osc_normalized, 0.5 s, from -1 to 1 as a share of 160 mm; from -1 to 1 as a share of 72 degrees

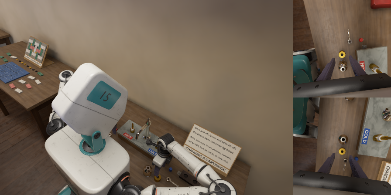R 317 -203 954, 0 0 -100, 100 7 0, 58. L 293 167 951, 0 1 -100, 100 7 0, 58. Base. Camera -149 -398 1886, 62 44 -65, 63 -77 7

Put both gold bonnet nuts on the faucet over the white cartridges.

[-0.004, 0.000, -0.383, 0.000, 0.000, 0.000, 0.09, -0.004, -0.003, -0.367, 0.000, -0.002, 0.001, 0.09, 0.000, 0.000, 0.000]
